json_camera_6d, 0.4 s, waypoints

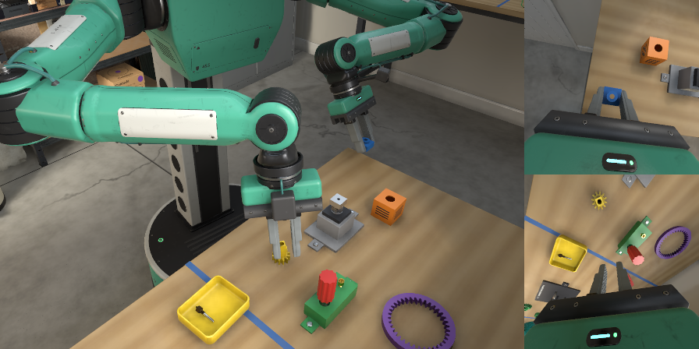R 37 113 658, 10 90 43, 99 -11 0, 19. L 236 -71 985, 37 89 26, -69 45 -57, 29. Base. Camera 630, 0 -79 -62
{"right": {"position": [0.037, 0.113, 0.658], "rotation": [-0.046, -0.429, 0.902, 0.994, -0.111, -0.002], "gripper": 0.019}, "left": {"position": [0.236, -0.071, 0.985], "rotation": [0.626, -0.028, -0.779, -0.687, 0.454, -0.568], "gripper": 0.029}, "base": [0.000, 0.000, 0.000]}

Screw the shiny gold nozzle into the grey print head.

{"right": {"position": [0.127, 0.116, 0.675], "rotation": [0.209, -0.591, 0.779, 0.978, 0.112, -0.177], "gripper": 0.019}, "left": {"position": [0.237, -0.071, 0.986], "rotation": [0.626, -0.028, -0.779, -0.687, 0.453, -0.568], "gripper": 0.019}, "base": [0.000, 0.000, 0.000]}
